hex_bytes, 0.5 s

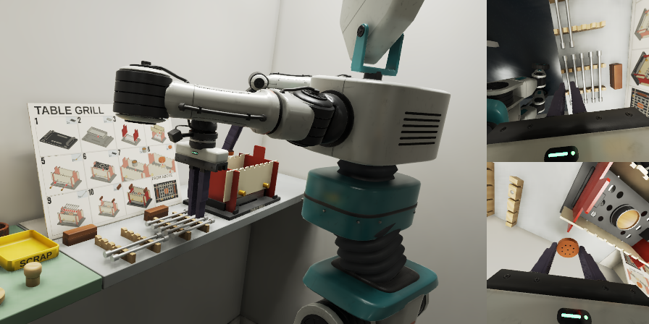R -28 251 1334, -30 95 8, -24 1 -97, 56. L -79 335 903, 0 100 0, -83 1 56, 14. Base. Camera 397, 2 21 98, 99 -12 0

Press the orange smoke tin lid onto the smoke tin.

A7FC5061B7787F8698A4B800800800800800800E49800800800
